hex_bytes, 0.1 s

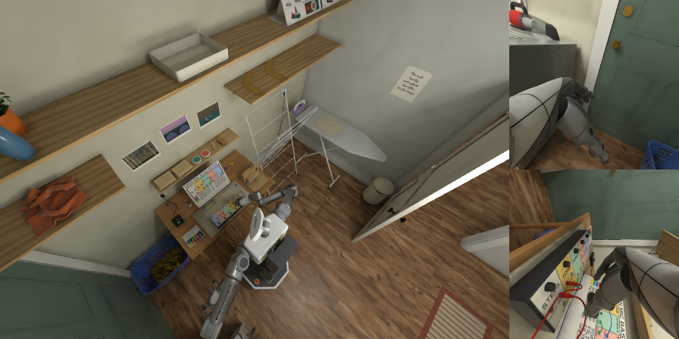R -165 1710 762, -64 62 46, -65 -11 -75, 16, tips 16 29 122, 18 73 124, 7 47 78, -11 44 71. L -388 1803 -3, -75 66 8, 14 4 99, 104, tips 9 10 133, 25 -112 135, 6 -113 135, -11 -113 131. Base. Camera 2603, 0 84 55, 100 0 0

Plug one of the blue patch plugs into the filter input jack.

77C87B82C82A8738C1B5F7F97D781A80182C814800800800800800800800800800800800800000800800800800800800800800800800800800800800800
